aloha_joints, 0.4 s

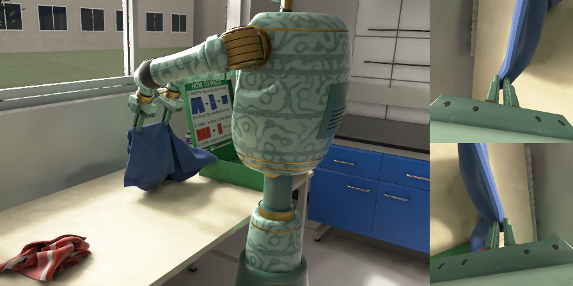R joints 71 14 -83 63 81 -84 -13, 597 -97 289, 33 0 -94, 94 -1 33, 10. L joints 74 9 -88 58 83 -81 -13, 600 66 290, 34 0 -94, -94 1 -34, 9. Torso joints 570. Base. Camera -569 1223 684, 54 -80 -27, -82 -57 3
[1.283, 0.162, -1.531, 1.015, 1.441, -1.413, -0.234, 0.09, 1.237, 0.250, -1.448, 1.093, 1.410, -1.461, -0.230, 0.09, 0.570, 0.000, 0.000, 0.000]

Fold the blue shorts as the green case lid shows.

[1.244, 0.134, -1.539, 0.944, 1.356, -1.309, -0.277, 0.05, 1.201, 0.225, -1.460, 1.032, 1.317, -1.361, -0.267, 0.05, 0.570, 0.000, 0.000, 0.000]
